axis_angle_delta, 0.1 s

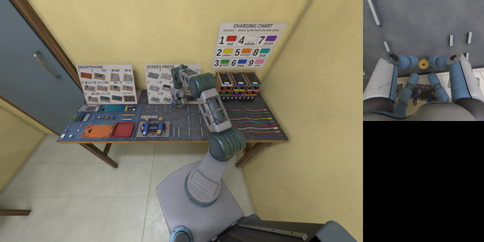R 646 -164 42, 0 0 -100, 98 18 0, 37, tips 0 -28 157, 28 0 157, 0 28 158, -28 0 157. Base. Head -27 52. Camera 7 129 716, 55 -28 -79, -45 -89 0

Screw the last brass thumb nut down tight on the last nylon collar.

position: 0.0 0.0 -1.7; gripper: 3.7; thumb: 0.0 -0.1 -0.1; index: 0.0 0.0 0.0; middle: 0.0 0.0 0.0; ring: 0.0 0.0 0.0
base: 0.0 0.0 0.0
